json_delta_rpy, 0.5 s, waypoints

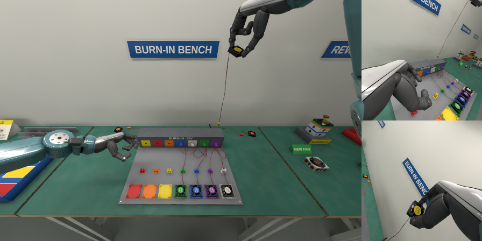R 596 -168 481, 37 11 -92, 77 52 37, 25, tips 15 15 124, 15 65 126, 7 45 63. L 474 178 141, -25 -78 -57, -95 30 0, 14, tips 17 -26 106, 17 -67 107, 6 -43 75. Base. Head 0 37. Camera 175 0 520, 80 0 -60, 0 -100 0

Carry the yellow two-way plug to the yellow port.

{"right": {"position": {"x": -128.6, "y": 151.3, "z": 12.6}, "rotation": {"roll": 1.4, "pitch": 6.6, "yaw": 13.6}, "grip": 0.10, "thumb": {"thumb_x": 2.0, "thumb_y": 12.0, "thumb_z": -1.0}, "index": {"index_x": 1.3, "index_y": -10.9, "index_z": -2.5}, "middle": {"middle_x": 0.0, "middle_y": 0.1, "middle_z": 0.0}}, "left": {"position": {"x": -0.3, "y": -10.2, "z": -17.0}, "thumb": {"thumb_x": 0.1, "thumb_y": 0.7, "thumb_z": 0.0}, "index": {"index_x": -0.2, "index_y": 0.5, "index_z": 0.3}, "middle": {"middle_x": 0.0, "middle_y": 0.0, "middle_z": 0.2}}, "base": {"forward": -0.1, "left": -0.1, "turn_left": 0.0}}
